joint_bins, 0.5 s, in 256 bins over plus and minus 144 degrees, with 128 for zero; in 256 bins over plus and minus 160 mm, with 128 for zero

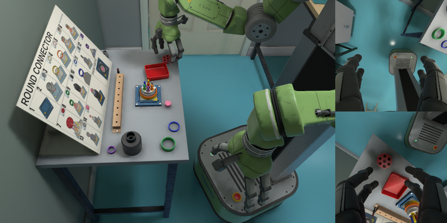R joints 32 -23 34 98 127 140 -14, 339 -357 59, 1 0 -100, -32 95 0, 71, tips 18 -48 147, 18 40 147, -18 40 147, -18 -39 147. L joints 1 -43 87 69 118 150 -152, 404 201 176, 0 0 -100, 0 -100 0, 126, tips 18 74 147, 18 -74 147, -18 -74 147, -18 74 147. Torso joints 752. Base. Camera 667 343 749, -26 -52 -81, -92 40 4

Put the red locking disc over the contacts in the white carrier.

132 129 124 127 133 121 126 98 128 133 127 128 123 128 128 122 127 128 132 128 128 128 128 128 128 128 128 255 128 128 128 128 128 128 128 128 128 128 128 128 128 128 128 128
